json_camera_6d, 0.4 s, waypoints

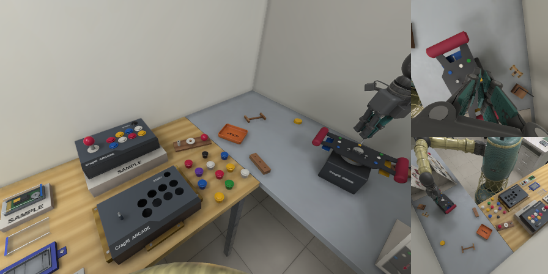R 539 -24 615, -2 67 74, 99 -7 9, 7. Base. Camera 575, 0 -76 -65
{"arm": {"position": [0.539, -0.024, 0.615], "rotation": [-0.114, -0.736, 0.667, 0.993, -0.073, 0.089], "gripper": 0.007}, "base": [0.000, 0.000, 0.000]}

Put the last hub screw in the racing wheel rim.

{"arm": {"position": [0.538, -0.021, 0.617], "rotation": [-0.119, -0.737, 0.665, 0.993, -0.077, 0.092], "gripper": 0.000}, "base": [0.000, 0.000, 0.000]}
